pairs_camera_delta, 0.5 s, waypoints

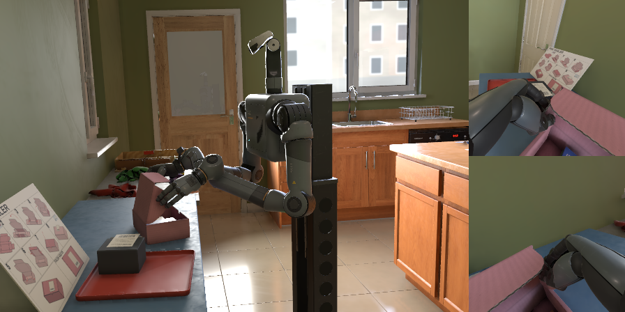R -344 119 1784, -45 73 -52, -85 -16 51, 0, tips 19 40 123, 25 60 127, 6 55 124, -13 47 119. L -251 152 1588, -76 63 18, 17 -7 98, 1, tips 20 -40 122, 25 -61 126, 6 -55 126, -13 -50 120. Base. Camera 1351, -4 -99 -16

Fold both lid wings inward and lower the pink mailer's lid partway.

R: position x=+3 y=+6 z=-9 rotation rx=-0.3 ry=-1.6 rz=-0.1 grip=-1 thumb thumb_x=-1 thumb_y=+9 thumb_z=-3 index index_x=-1 index_y=-15 index_z=-5 middle middle_x=+0 middle_y=-2 middle_z=-1 ring ring_x=+0 ring_y=+0 ring_z=+1 | L: position x=-5 y=+2 z=+11 rotation rx=+0.6 ry=+2.0 rz=+0.5 grip=-1 thumb thumb_x=-2 thumb_y=-7 thumb_z=-3 index index_x=-1 index_y=+12 index_z=-3 middle middle_x=+0 middle_y=+6 middle_z=-3 ring ring_x=+0 ring_y=-1 ring_z=+0 | base forward=+0 left=+0 turn_left=+0.0
